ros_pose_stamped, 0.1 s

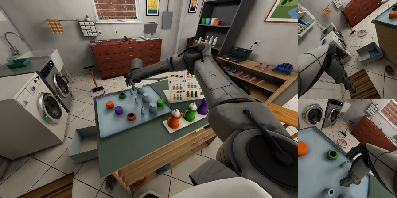R 803 -219 126, -2 0 -100, 99 11 -2, 79, tips 11 4 134, 26 98 136, 7 99 135, -11 43 71. L 425 525 250, 0 0 -100, -100 0 0, 104, tips 9 10 133, 25 -112 135, 6 -113 135, -11 -113 131. Base. Head -27 40. Camera 131 -37 577, 68 -35 -65, -45 -89 0
right_pose: {position: {x: 0.8027, y: -0.2186, z: 0.1260}, orientation: {x: -0.667, y: -0.745, z: 0.008, w: 0.006}}
right_gripper: {position: 0.0786}
right_thumb: {thumb_x: 0.0109, thumb_y: 0.0036, thumb_z: 0.1342}
right_index: {index_x: 0.0258, index_y: 0.0983, index_z: 0.1355}
right_middle: {middle_x: 0.0068, middle_y: 0.0985, middle_z: 0.1353}
right_ring: {ring_x: -0.0107, ring_y: 0.0431, ring_z: 0.0714}
left_pose: {position: {x: 0.4249, y: 0.5247, z: 0.2502}, orientation: {x: 0.708, y: -0.707, z: -0.002, w: 0.000}}
left_gripper: {position: 0.1037}
left_thumb: {thumb_x: 0.0088, thumb_y: 0.0099, thumb_z: 0.1331}
left_index: {index_x: 0.0249, index_y: -0.1125, index_z: 0.1348}
left_middle: {middle_x: 0.0065, middle_y: -0.1126, middle_z: 0.1353}
left_ring: {ring_x: -0.0114, ring_y: -0.1133, ring_z: 0.1313}
base: {forward: 0.0000, left: 0.0000, turn_left: 0.000}
head: {pan: -0.472, tilt: 0.699}

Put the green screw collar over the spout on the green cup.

right_pose: {position: {x: 0.8455, y: -0.1743, z: 0.1140}, orientation: {x: -0.624, y: -0.782, z: -0.001, w: 0.003}}
right_thumb: {thumb_x: 0.0113, thumb_y: 0.0035, thumb_z: 0.1342}
right_index: {index_x: 0.0258, index_y: 0.0984, index_z: 0.1355}
right_middle: {middle_x: 0.0067, middle_y: 0.0984, middle_z: 0.1354}
right_ring: {ring_x: -0.0108, ring_y: 0.0431, ring_z: 0.0715}
left_pose: {position: {x: 0.4249, y: 0.5251, z: 0.2501}, orientation: {x: 0.708, y: -0.707, z: -0.001, w: 0.001}}
